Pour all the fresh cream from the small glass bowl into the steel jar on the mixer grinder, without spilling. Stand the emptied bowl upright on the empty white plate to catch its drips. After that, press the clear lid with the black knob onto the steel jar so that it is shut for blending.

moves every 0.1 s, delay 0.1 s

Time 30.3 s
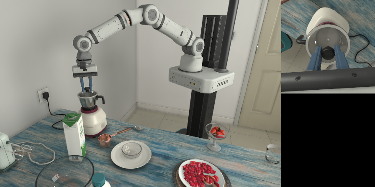C523 R435588466500600500405500468025e510499512

hold
hold
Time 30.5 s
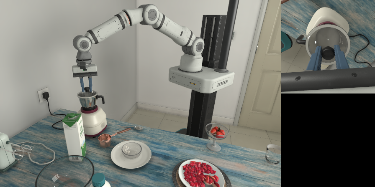C523 R435588466500600500405500469025e510499512

R501499500
R501501500
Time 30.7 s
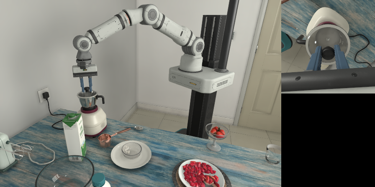C523 R435588466500600500405500469025e510499512

R501502500
R500502500
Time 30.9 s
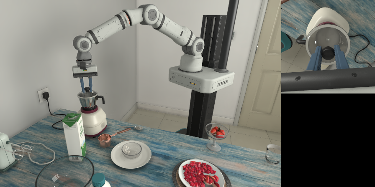C523 R435589466500600500405500469025e510499512

hold
R500499501500500500529
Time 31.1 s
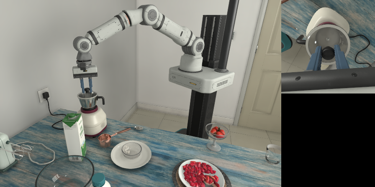C523 R435589466500600500405500468025e509500511

hold
hold
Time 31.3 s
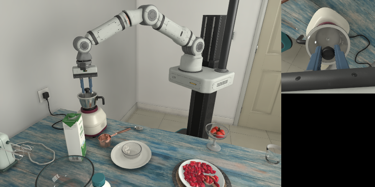C523 R435589466500600500405500468030e509499512

hold
hold
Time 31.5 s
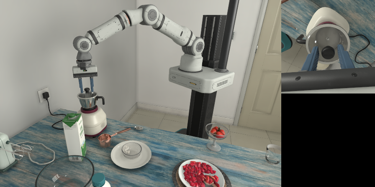C523 R435589467500600500405500469048e509499512

hold
R501499500500500500516
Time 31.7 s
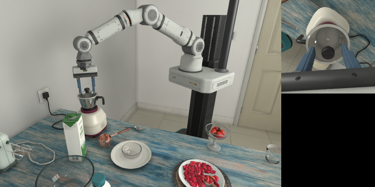C523 R435589467500600500405500469054e510499512

R501495500
R500489500
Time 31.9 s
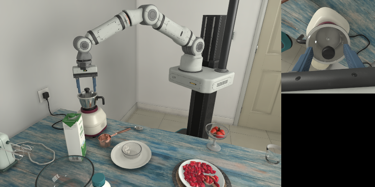C523 R435588467500600500405500469070e510499512

R501479501
R504470503
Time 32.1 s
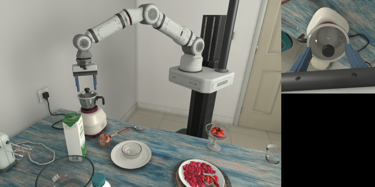C523 R435584467500600500405500468070e511497512

R514465508
R524466514
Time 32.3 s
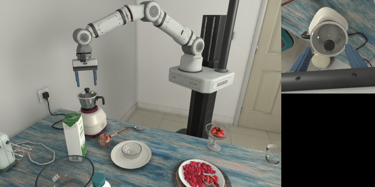C523 R437577468500600500405500469070e513491514

R529473517
R527482517
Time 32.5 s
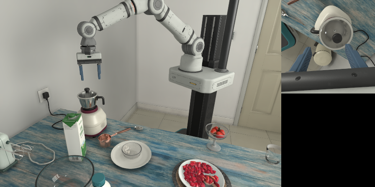C523 R444571472499600500405499469070e519482517

R520490512
R512495508
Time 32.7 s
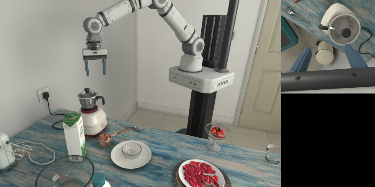C523 R448568475499600500405499469070e523477519

R506498504
hold
